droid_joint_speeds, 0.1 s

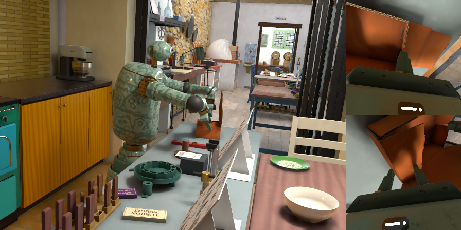R joints 94 39 -97 126 -152 67 -88, 490 -38 871, 45 46 -77, 7 84 54, 52. L joints 84 42 -75 106 117 -119 98, 501 195 850, 0 1 -100, 6 100 1, 0. Torso joints 230. Base. Camera 227 -2148 1372, 1 98 -21, 100 0 7

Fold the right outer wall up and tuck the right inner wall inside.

[0.36, -0.67, -0.40, -0.15, -0.35, 0.98, -0.03, 0.53, 0.09, 0.04, -0.01, 0.06, 0.11, -0.04, 0.06, 1.00, 0.000, 0.000, 0.000, 0.00]
